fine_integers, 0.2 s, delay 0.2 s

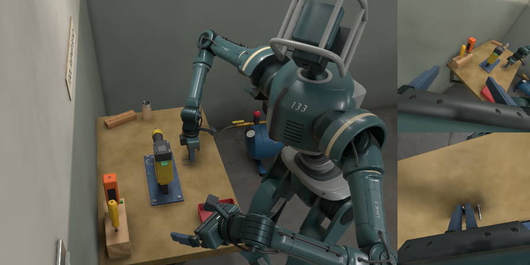R 254 -375 13, 0 0 -100, 26 97 0, 9. L 517 188 337, 35 -80 -50, -92 -40 1, 110. Base. Camera 808 826 1147, -35 -71 -61, -89 45 -1
25447,-37477,1302,-4144,-31116,24,913,51685,18788,33667,19458,-12673,11251,11000,0,0,0

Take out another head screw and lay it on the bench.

25469,-37472,1298,-4135,-31060,21,2034,51681,18780,33683,19459,-12674,11249,11000,-10,4,1
